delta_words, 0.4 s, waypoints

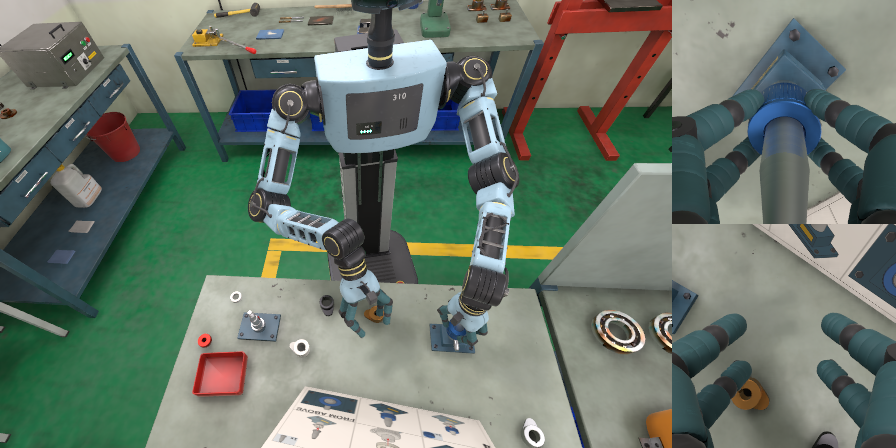R 25 761 292, 23 84 -49, -90 0 -43, 47, tips 19 -32 131, 19 32 131, -19 32 131, -19 -32 131. L 245 834 301, 0 100 0, 57 0 -82, 25, tips 20 20 130, 19 -21 130, -19 -22 131, -19 23 131. Base. Camera 923, -6 79 61, 100 7 0

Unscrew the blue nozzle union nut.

R left 1 near 1 tipaway 0i500500500m500500500r500500500 L up 1 ccw 56 close 15t499472486i500543472m500544471r500455472 B501500500
